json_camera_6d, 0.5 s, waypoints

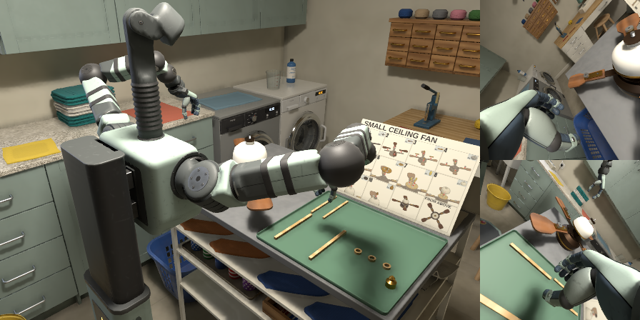R 255 108 1090, 0 90 43, -58 -35 74, 34, tips 13 16 104, 18 62 105, 4 64 105, -10 64 102. L -193 -179 1422, 2 91 42, -59 35 -73, 48, tips 13 -9 104, 17 -70 106, 4 -70 105, -10 -71 103. Base. Camera 712, -1 -91 -42
{"right": {"position": [0.255, 0.108, 1.090], "rotation": [-0.814, 0.248, -0.526, -0.581, -0.349, 0.735], "gripper": 0.034, "thumb": [0.013, 0.016, 0.104], "index": [0.018, 0.062, 0.105], "middle": [0.004, 0.064, 0.105], "ring": [-0.010, 0.064, 0.102]}, "left": {"position": [-0.193, -0.179, 1.422], "rotation": [0.809, 0.235, -0.539, -0.587, 0.349, -0.730], "gripper": 0.048, "thumb": [0.013, -0.009, 0.104], "index": [0.017, -0.070, 0.106], "middle": [0.004, -0.070, 0.105], "ring": [-0.010, -0.071, 0.103]}, "base": [0.000, 0.000, 0.000]}

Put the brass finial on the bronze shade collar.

{"right": {"position": [0.364, 0.218, 0.960], "rotation": [-0.474, 0.373, -0.798, -0.880, -0.190, 0.434], "gripper": 0.035, "thumb": [0.013, 0.016, 0.105], "index": [0.018, 0.063, 0.105], "middle": [0.004, 0.063, 0.105], "ring": [-0.010, 0.064, 0.102]}, "left": {"position": [-0.193, -0.179, 1.422], "rotation": [0.809, 0.235, -0.539, -0.588, 0.348, -0.730], "gripper": 0.048, "thumb": [0.013, -0.009, 0.104], "index": [0.018, -0.070, 0.105], "middle": [0.003, -0.070, 0.106], "ring": [-0.010, -0.071, 0.103]}, "base": [0.000, 0.000, 0.000]}
